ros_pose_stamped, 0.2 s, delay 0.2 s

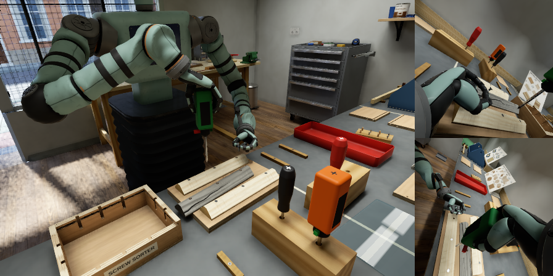R 417 -42 1045, -8 6 -100, 56 83 1, 37, tips 9 16 104, 17 64 105, 3 67 105. L 416 83 882, 19 -98 -7, -98 -20 6, 0, tips 15 -33 90, 16 -44 91, 6 -38 54. Base. Camera 933 -387 1251, -75 51 -43, 58 81 -5
right_pose: {position: {x: 0.4171, y: -0.0424, z: 1.0447}, orientation: {x: -0.292, y: -0.955, z: -0.018, w: 0.045}}
right_gripper: {position: 0.0371}
right_thumb: {thumb_x: 0.0090, thumb_y: 0.0157, thumb_z: 0.1035}
right_index: {index_x: 0.0170, index_y: 0.0637, index_z: 0.1053}
right_middle: {middle_x: 0.0034, middle_y: 0.0669, middle_z: 0.1047}
left_pose: {position: {x: 0.4165, y: 0.0831, z: 0.8823}, orientation: {x: 0.580, y: -0.446, z: 0.513, w: 0.449}}
left_gripper: {position: 0.0000}
left_thumb: {thumb_x: 0.0149, thumb_y: -0.0328, thumb_z: 0.0900}
left_index: {index_x: 0.0159, index_y: -0.0440, index_z: 0.0910}
left_middle: {middle_x: 0.0055, middle_y: -0.0376, middle_z: 0.0539}
base: {forward: 0.0000, left: 0.0000, turn_left: 0.000}

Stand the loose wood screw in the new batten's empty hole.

right_pose: {position: {x: 0.4171, y: -0.0425, z: 1.0457}, orientation: {x: -0.292, y: -0.955, z: -0.018, w: 0.045}}
right_gripper: {position: 0.0221}
right_thumb: {thumb_x: 0.0120, thumb_y: 0.0397, thumb_z: 0.0975}
right_index: {index_x: 0.0166, index_y: 0.0465, index_z: 0.1017}
right_middle: {middle_x: 0.0031, middle_y: 0.0584, middle_z: 0.1029}
left_pose: {position: {x: 0.4117, y: 0.0811, z: 0.8758}, orientation: {x: 0.564, y: -0.425, z: 0.534, w: 0.465}}
left_thumb: {thumb_x: 0.0152, thumb_y: -0.0355, thumb_z: 0.0888}
left_index: {index_x: 0.0163, index_y: -0.0402, index_z: 0.0884}
left_middle: {middle_x: 0.0055, middle_y: -0.0372, middle_z: 0.0545}
base: {forward: 0.0000, left: 0.0002, turn_left: 0.000}
